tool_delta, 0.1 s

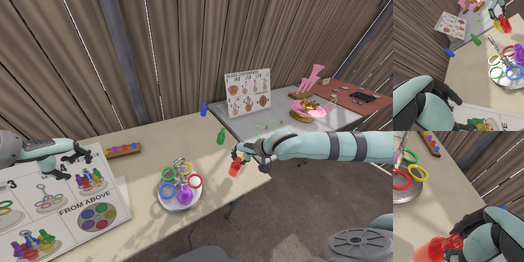R 191 441 309, 0 100 0, -63 0 78, 17, tips 13 24 104, 20 54 105, 6 53 105. L -279 299 174, 0 100 0, -47 0 -88, 22, tips 13 -15 104, 13 -63 105, 6 -36 63. Base. Head -18 35. Camera 571, 3 68 73, 100 -5 0

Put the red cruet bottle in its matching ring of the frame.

R524528483500500518485t501512497i499493498m500493497 L500500500500500500501t500500500i500500500m500500500 B500500500
